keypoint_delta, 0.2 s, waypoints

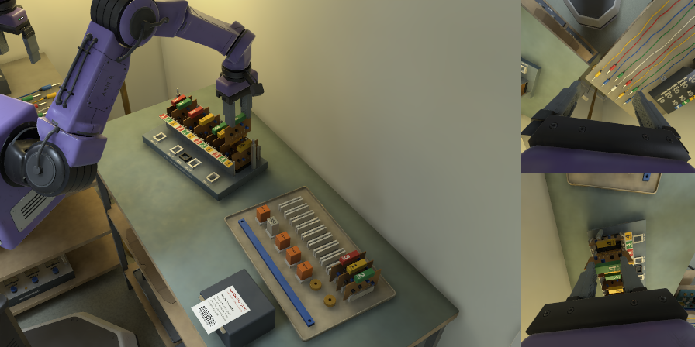R -54 834 1075, 0 100 0, -72 0 -70, 43. L -629 752 1237, 0 100 0, -92 0 40, 94. Base. Camera 1018, 0 69 72, 100 0 0

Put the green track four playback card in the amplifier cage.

R500531501491500489509500507 L500500500 B500500500
